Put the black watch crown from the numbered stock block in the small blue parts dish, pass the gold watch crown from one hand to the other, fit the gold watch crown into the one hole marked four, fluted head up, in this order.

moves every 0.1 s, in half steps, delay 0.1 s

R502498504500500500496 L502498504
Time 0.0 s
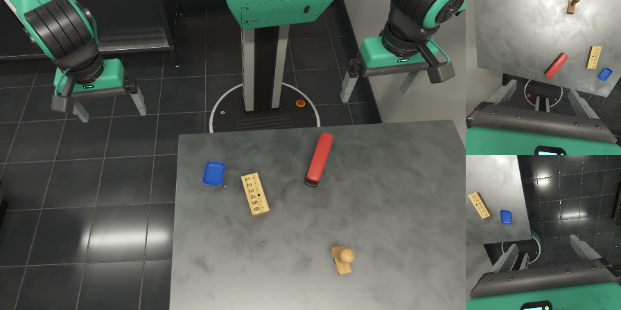C562 R432635345500600501401500490110e377593419 L565628348500600499401500489110e645586395

R509500501498500501500
R520506496496500500486
R539516488493502499500
R560528484489502500488
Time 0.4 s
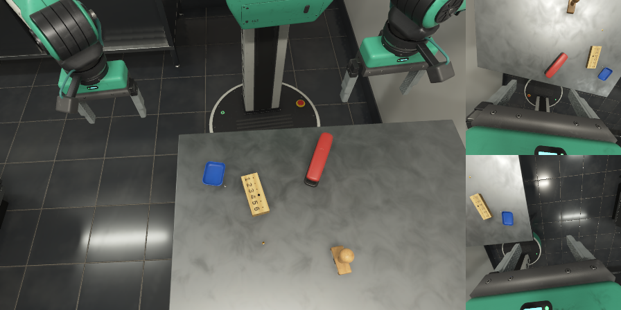C562 R436636343500600498400500490096e378592417 L565628348500600499401500489110e644586395

R580536478485502500500 L503500501
R593542473480502499488e535476453
R596544469480502498500
R598544470480502498487
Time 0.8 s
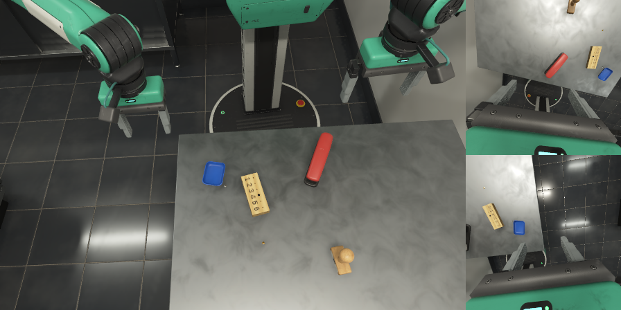C562 R453645337500599486400499492072e385588408 L565628348500600499401500489110e644586395

R598544470480504498500
R600546470480504498488e559486433
R599546468480502498500e565484432
R597544469480502498488e570488432
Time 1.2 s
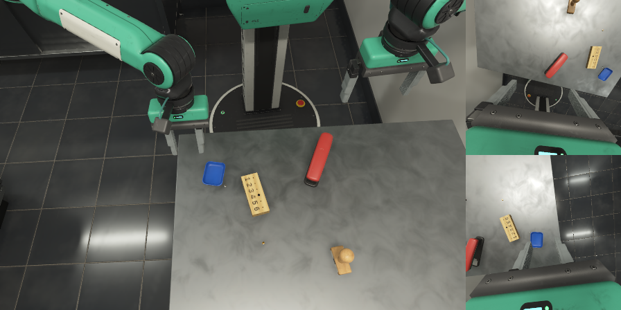C562 R474655330500596473400499494047e396585395 L565628348500600499401500489110e644586395

R596542471480504498500e574494433
R598544470480504498488e580500432
R596546469480502498500e586506435
R594548470480502498492
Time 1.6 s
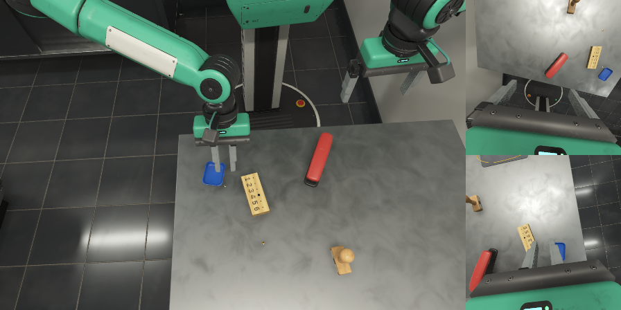C562 R494665324500592460400499497023e412584382 L565628348500600499401500489110e644586395

R578548474484502498500
R561552481487502499500
R540556488491502499500
R525560492493500499500
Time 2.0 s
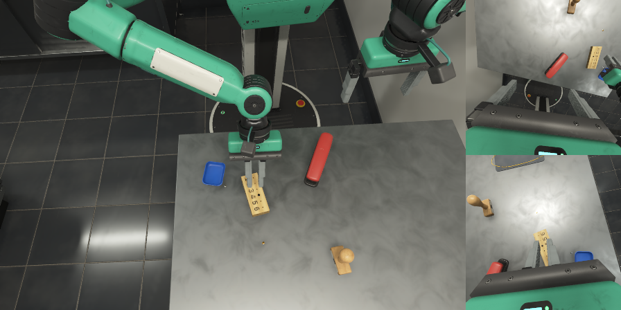C562 R507677319500587452400499498015e426589372 L565628348500600499401500489110e644586395

R512554497
R504540500
R500522500
hold
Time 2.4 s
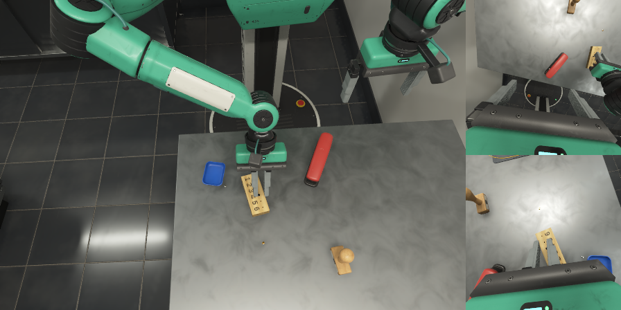C562 R509686319501587450400500498015e428595369 L565628348500600499401500489110e644586395

hold
hold
R501498502
hold
R502496504
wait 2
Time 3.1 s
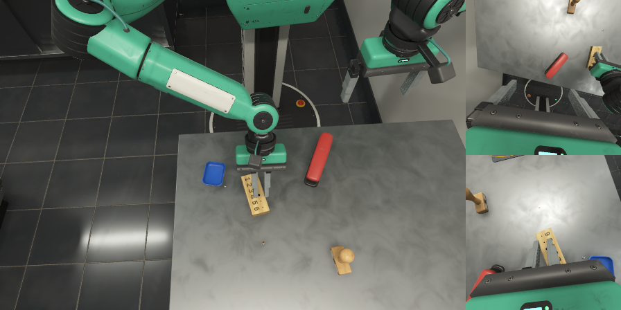C562 R509686319501587450400500498015e428595369 L565628348500600499401500489110e644586395

hold
R497508503e507500497
R495518504e505506496
R494524507
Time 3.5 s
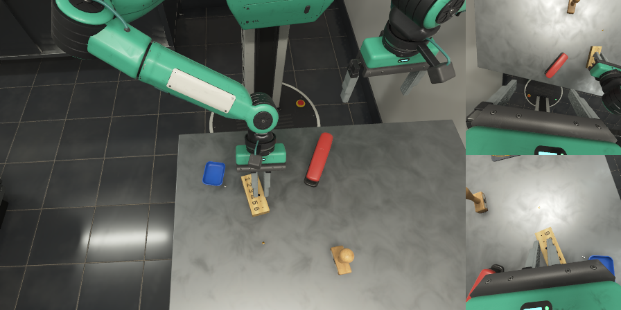C562 R509688319501587450400500498015e429595369 L565628348500600499401500489110e644586395

R494528507
R496524506
R499516503
hold
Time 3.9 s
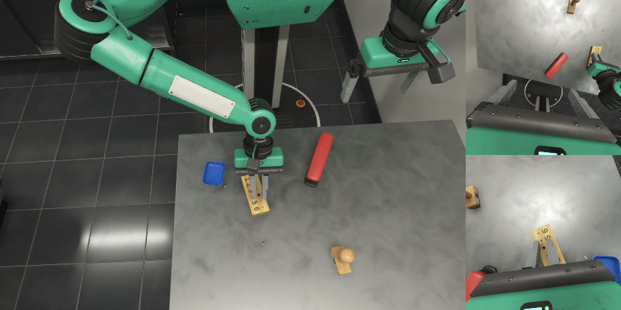C562 R508693320501587450400500498015e429598368 L565628348500600499401500489110e644586395

hold
hold
R499500503500500500495
hold
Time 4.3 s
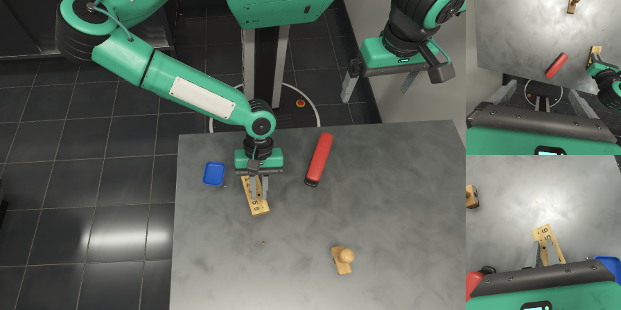C562 R508693320501587450400500498010e429598368 L565628348500600499401500489110e644586395

R499498503500500500497
hold
R501500502500500500497
hold
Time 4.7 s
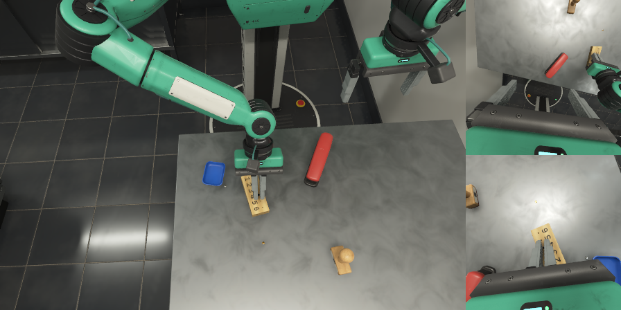C562 R508693320501587450400500498005e429598368 L565628348500600499401500489110e644586395

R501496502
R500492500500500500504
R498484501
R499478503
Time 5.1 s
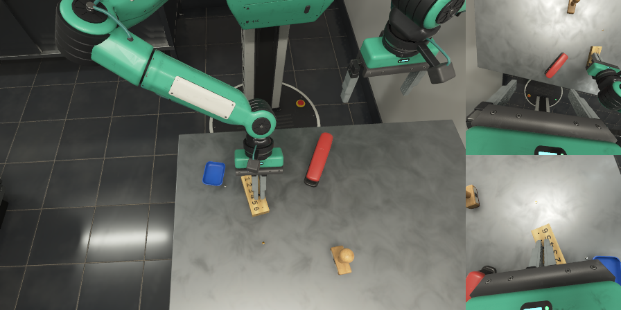C562 R508692320501587450400500498005e429597368 L565628348500600499401500489110e644586395

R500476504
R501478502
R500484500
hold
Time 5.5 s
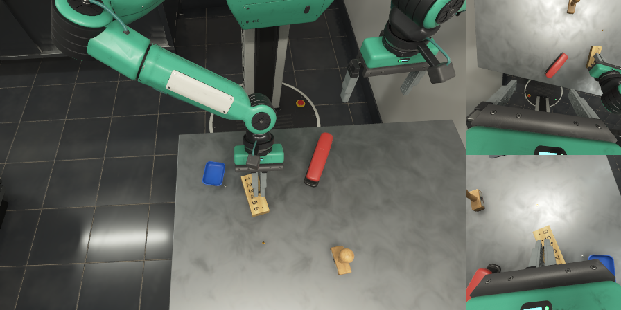C562 R508688320501587450400500498006e428595369 L565628348500600499401500489110e644586395

hold
R499498503500500500504
hold
hold
hold
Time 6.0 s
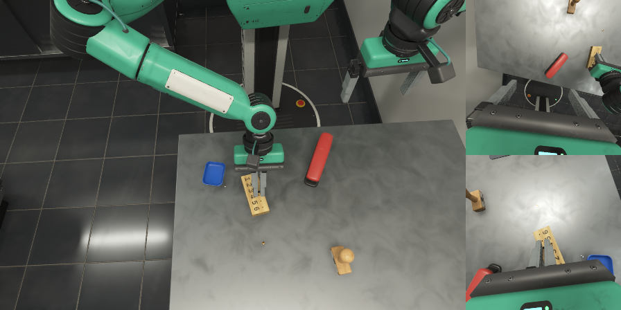C562 R508687320501587450400500498005e428595369 L565628348500600499401500489110e644586395

R492498508500504500500
R480496515500508500500
R459492526498514501500
R439488536498520501500
R423484545500524500500e448488530
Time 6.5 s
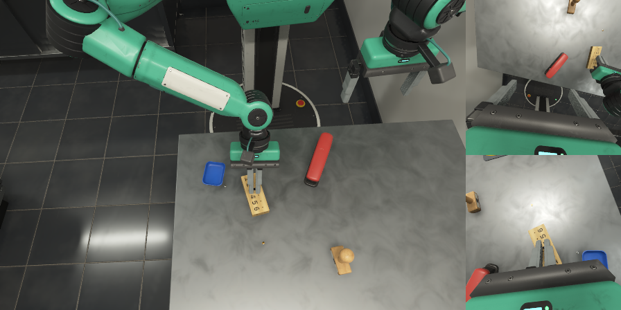C562 R502687323497587450400500505005e422594372 L565628348500600499401500489110e644586395

R415484550502528499500e435504536
R413486551500528500500e427524539
R418492547500528500500e431528537
R439506536500520500500e461518525
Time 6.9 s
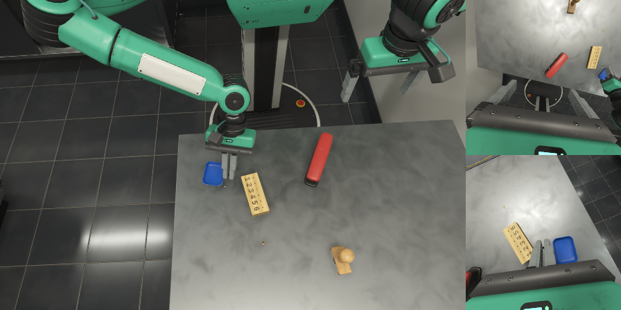C562 R484684333488587451403500524005e407597380 L565628348500600499401500489110e645586395

R463522522501512502500e484512509
R485528511501506502500e497516497
R495522504 L503498501
R499512503
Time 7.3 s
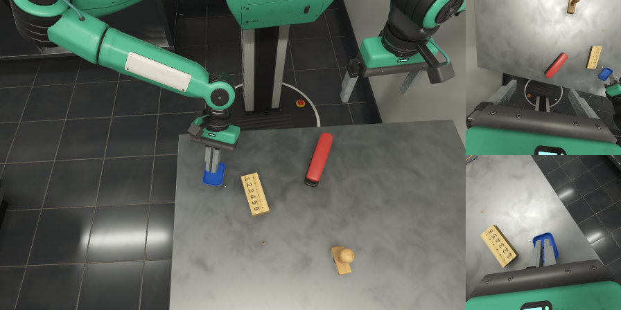C562 R477688337484587453405500532005e405599381 L565628348500600499401500489110e644586395

R502504504
hold
hold
R500506500
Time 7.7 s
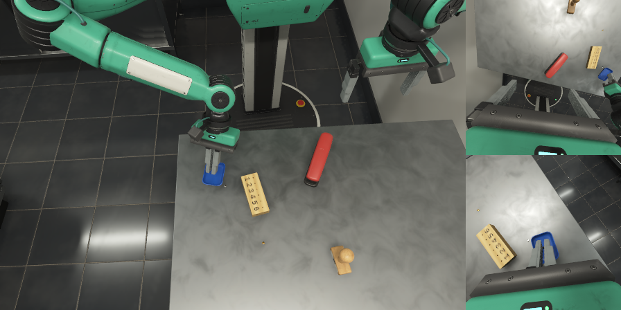C562 R477689337484587453405500532005e405600381 L565628348500600499401500489110e644586395

R499516498
R501522497
R501524497e503528492
R500520500e494534496
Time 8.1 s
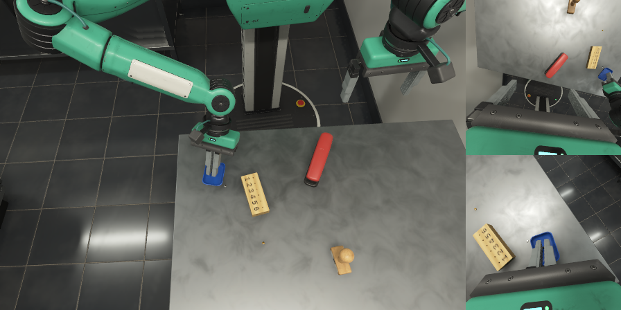C562 R477693336484587453405500532005e405603380 L565628348500600499401500489110e644586395

R498516501e495532498
R501506502e501518497
R501502502500500500510
hold
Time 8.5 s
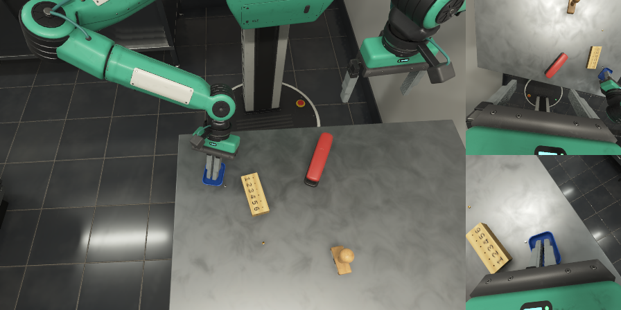C562 R477696336483587453405500532005e404607380 L565628348500600499401500489110e644586395

hold
hold
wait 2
R501486502
R501474502
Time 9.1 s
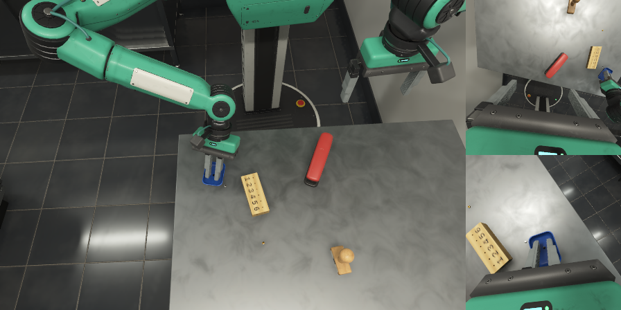C562 R477695336484587453405500532015e404607380 L565628348500600499401500489110e644586395

R505456496498502501500
R510446487498506501500
R527454465496516502500
R543472441493524505500
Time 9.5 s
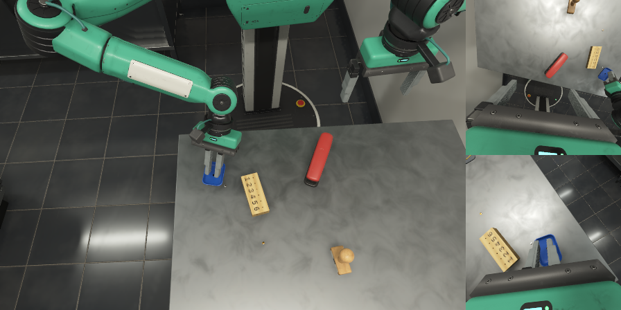C562 R479686332481586453407500537015e407603379 L565628348500600499401500489110e644586395

R554490426493528505500
R560496419492532506500e607502441
R558498420492534506500e612508445
R558498420492532506500e617512452
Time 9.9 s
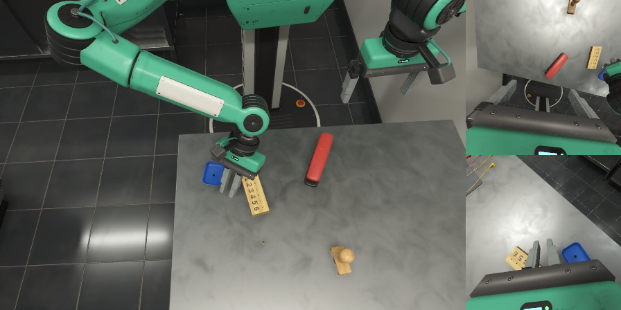C562 R491685316467583455418498557015e428603367 L565628348500600499401500489110e644586395

R558498420492532506500e615522459
R558500420492532506500
R554502426492530506500
R548510433491526504500
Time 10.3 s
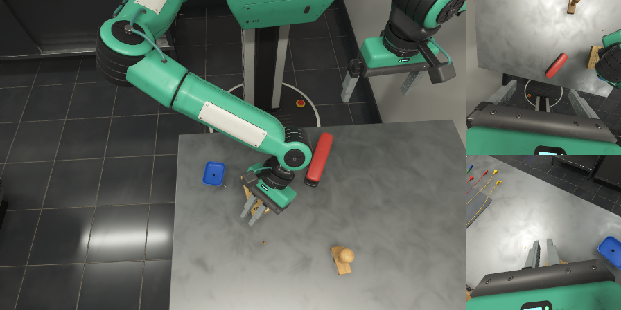C562 R503686299453579460433498575015e451607360 L565628348500600499401500489110e644586395

R533522454493518503500
R517532473494510502500
R504532490
R501526497
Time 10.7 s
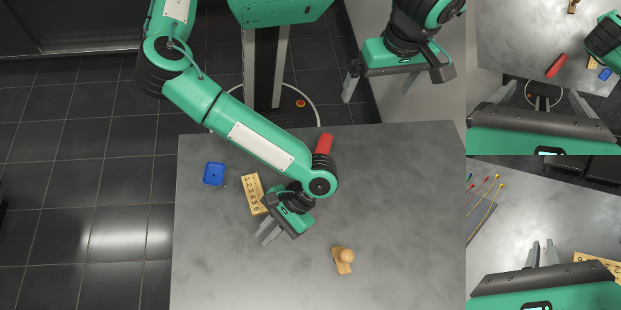C562 R508692292448577462441500581015e462614359 L566628348500600499401500489110e645586395

R498514501
R498504501500500500500
hold
R499498503
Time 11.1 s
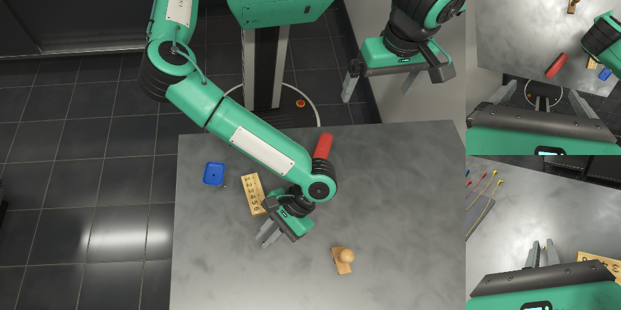C562 R508694292448577462441500581015e463615358 L566628348500600499401500489110e645586395

hold
hold
hold
R496496502
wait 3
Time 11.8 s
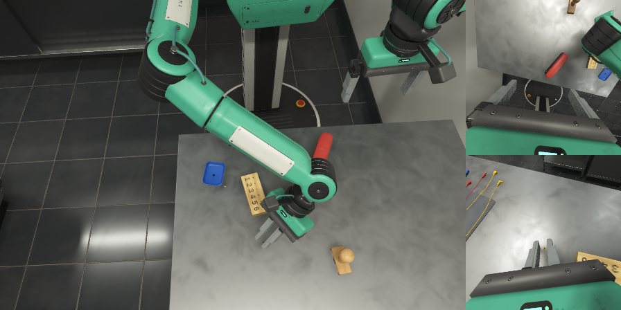C562 R508694292448577462441500581015e463615358 L565628348500600499401500489110e645586395

R501506502
R503514501
R501518502
R501514502
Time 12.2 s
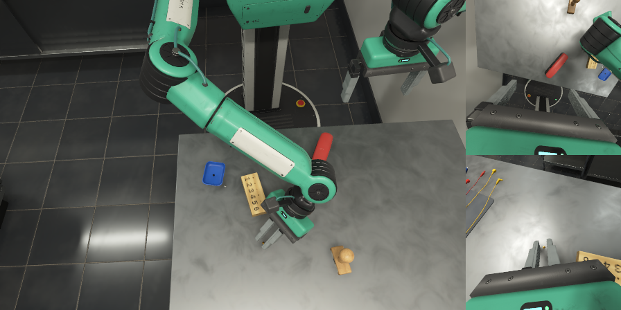C562 R508696292448577462441500581015e463617358 L566628348500600499401500489110e645586395

R499508503
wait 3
R498502501
hold
hold
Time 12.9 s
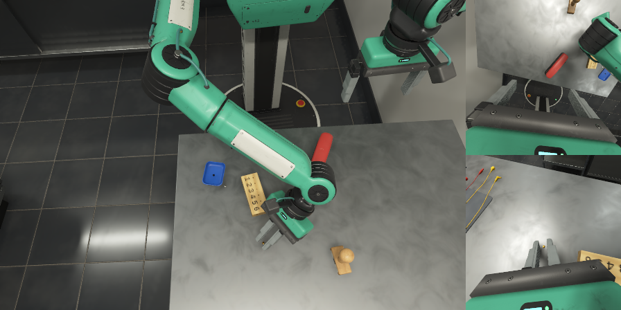C562 R508697292448576462441500581015e464618358 L566628348500600499401500489110e645586395

R498498501
R498496501
R497496499
hold
R496498502
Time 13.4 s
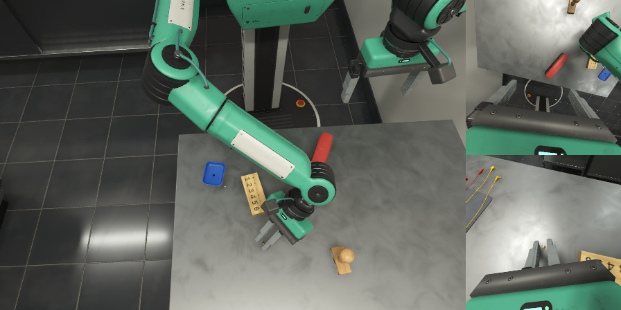C562 R508697291448577462441499581015e464617358 L565628348500600499401500489110e644586395

R499500503
R499502503
hold
hold
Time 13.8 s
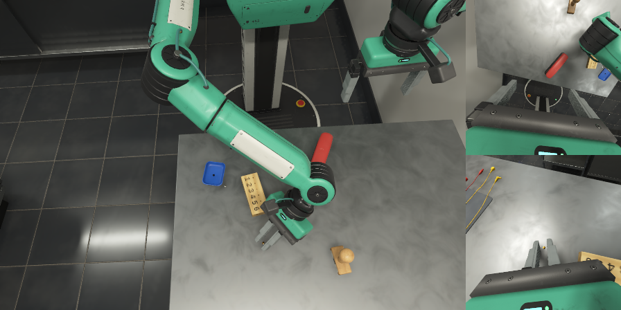C562 R508697291448576462441500581015e464618358 L565628348500600499401500489110e645586395

R499500503500500500494
hold
hold
R498500501499500498497
hold
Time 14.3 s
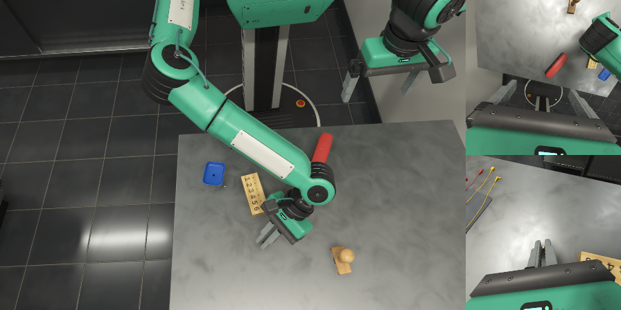C562 R508697292448576462441500581005e463617358 L566628348500600499401500489110e645586395

hold
R499498503
R499492503500500500497
R499480503
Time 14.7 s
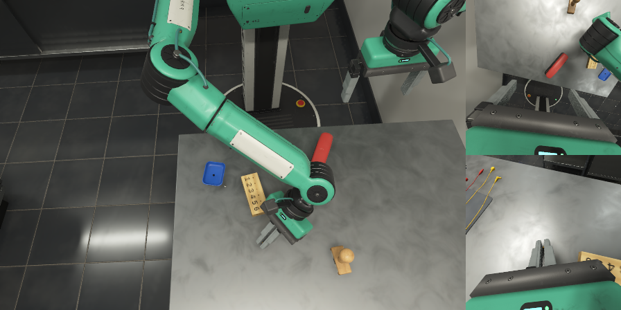C562 R508697292448577462441500581005e463617358 L566628348500600499401500489110e645586395

R498468501
R499466503500500500504
R499474503
R499484503
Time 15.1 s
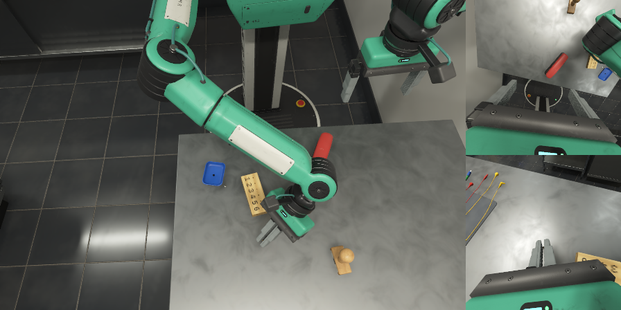C562 R508691292448577462441500581005e462614359 L565628348500600499401500489110e645586395

R498492501
hold
hold
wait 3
R499486503 L496498502498500501500
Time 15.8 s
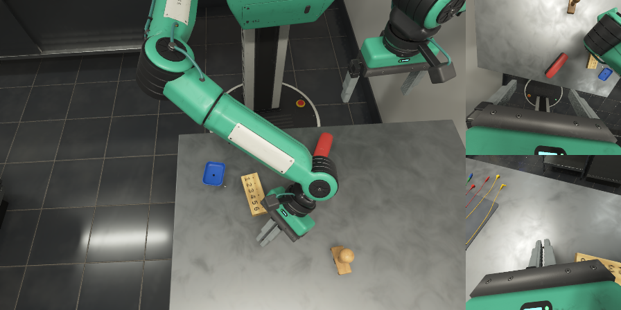C562 R508691291448577462441500581005e462613359 L565628348500600499401500489110e645586395

R499472503 L494500500499500503495
R498452505500500496500 L488502498498502505500
R497442510503500490500 L482502494495502509495
R496444512504502483500 L477504492495502513500
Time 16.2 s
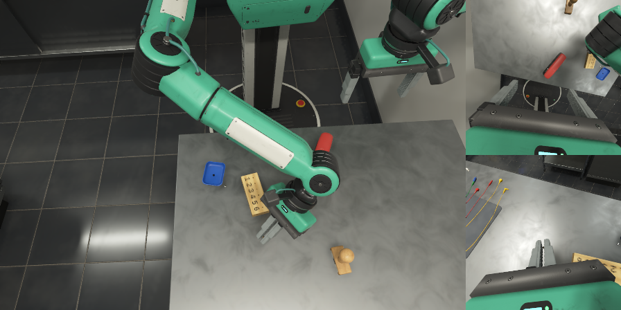C562 R508682292451578462441501581005e459609359 L564629347496600497401496490100e645587395

R494460518505504474500 L472504490493504516494
R493476520504504468500 L467508488492504518500
R492484523506502463500 L463508485491504519493
R493486525508502462500 L463508485489504522500
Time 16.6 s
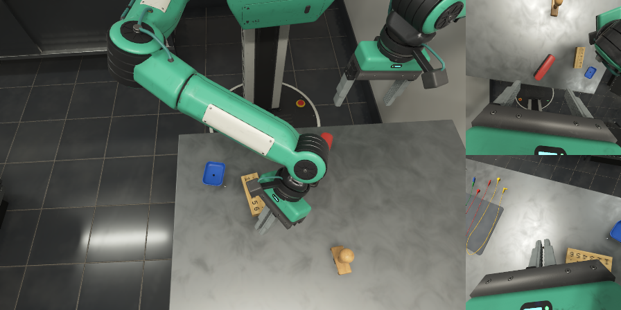C562 R507676296468588466444511582005e446606361 L557631344484598493402483493087e645591394

R495488524506502463500 L463506485489506522493
R495488526506504463500 L464508487491506521500
R495486526507504460500 L463506485491504519493
R495486524507502460500 L463506485491504519500e502522495
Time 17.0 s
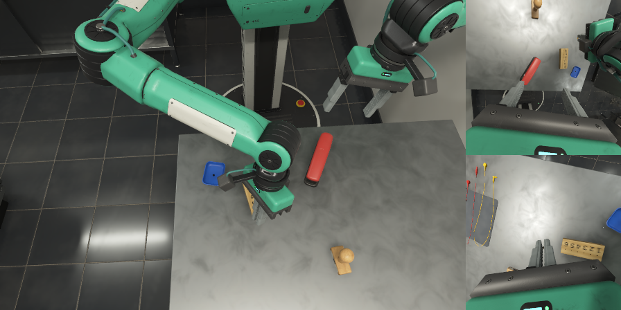C562 R506674300492595471450522584005e431608365 L550632341469594487405469499073e646597392

R495486524506502463500 L464506487489504522494
R495484524506502463500 L466508486489504522500
R497484525506502463500 L466506486491504521493
R495482524506502461500 L463506485491506521500
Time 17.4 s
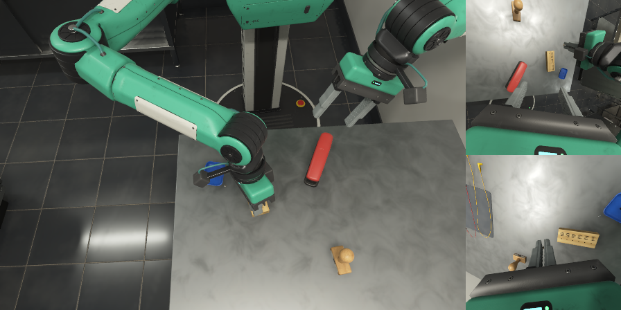C562 R505671305518595475459530586005e417613371 L542634337455588482411455504060e647602391

R495482524506502461500 L464506487489506522493
R495482524508504462500 L466506486489504520500
R497482525508502462500e451524533 L466504486491504519494
R497480523506502463500 L466504486491504521500
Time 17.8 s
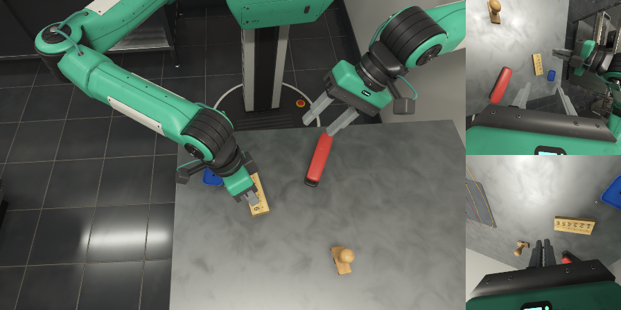C562 R504667310543588479470536588005e406618378 L535635333443579478418444511047e646608390

R495480524506502461500 L466506486489504522493
R495480524506502461500 L467504488489504522500
R495478526508502462500 L467504488491504521493
R495478524508502462500 L467504488491506521500
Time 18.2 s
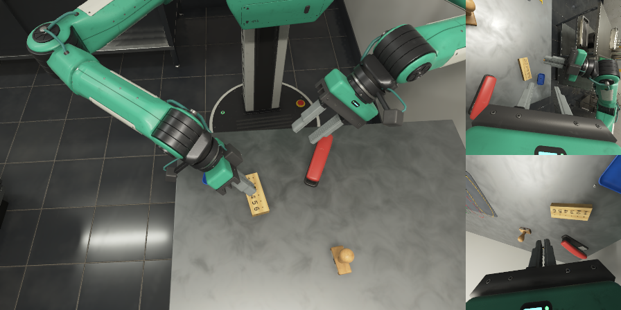C562 R502663314565574481483539591005e396625386 L528637330431568475428433517033e645616389

R495478524506502461500 L466504486489506522493e490536491
R494478522506504461500 L466504486489504522500
R493476525506504463500 L469504487491504519495
R493476525506502463500 L468504490491504519500
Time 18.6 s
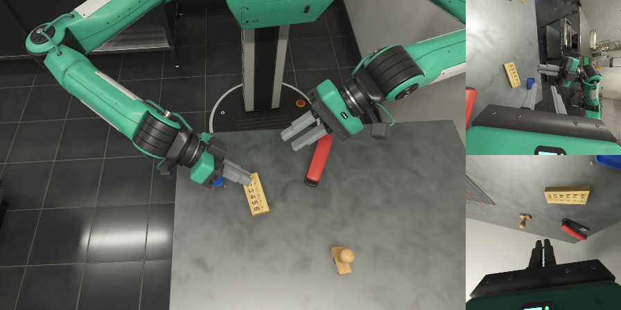C562 R501659319582554482496538593005e389632394 L520638327421555474439425525021e643623387

R492476523506502461500 L466506490492504518494
R492476523506502461500 L466510492493502516500
R492476523506502463500 L469510493494502511500
R493476520507502465500 L471510497497502508500
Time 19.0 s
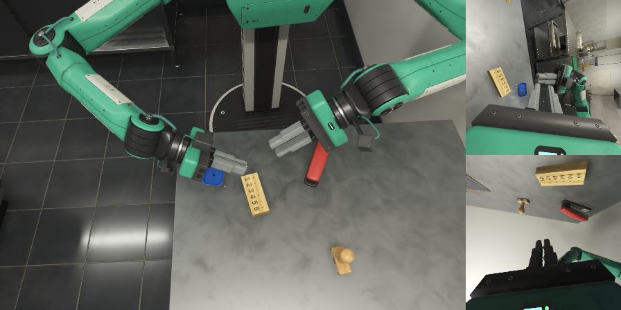C562 R499654323593531482507533594005e385640402 L513640324415545473448420530015e639630385

R493478520506502467500 L471512499498502505500
R495484515503502477500 L471514499498500505500
R497490510501500487500 L472514501
R500492504500500494500 L475514502499500503500
